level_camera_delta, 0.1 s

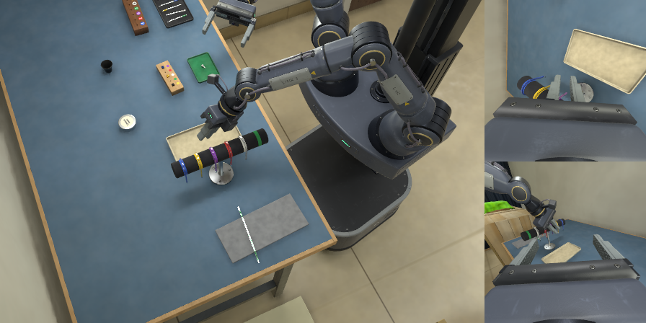R -27 1170 1026, -35 7 -93, -93 -4 35, 110. L -79 1263 744, -53 83 -18, 65 53 55, 18. Camera 1402, 2 89 46, 100 -2 0

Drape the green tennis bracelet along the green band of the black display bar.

R500500500500500500500 L503459494510497498500
